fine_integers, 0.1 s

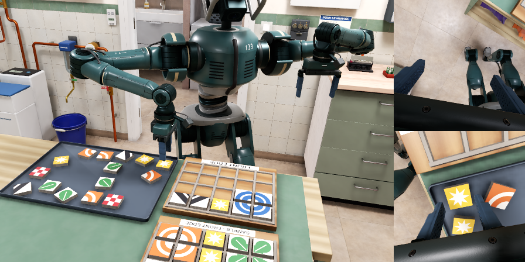R 303 -291 63, 1 0 -100, 88 -48 1, 50. L 319 241 245, 0 0 -100, -22 -98 0, 110. Base. Camera 1247 -456 640, -85 25 -46, 26 96 3
30345,-29135,6271,26940,16000,74,4999,31908,24125,24465,-31187,3420,52,11000,0,0,0

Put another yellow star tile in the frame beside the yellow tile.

30060,-29493,6297,26921,16001,-18,4999,31940,24137,24457,-31181,3420,52,11000,-20,-11,-1
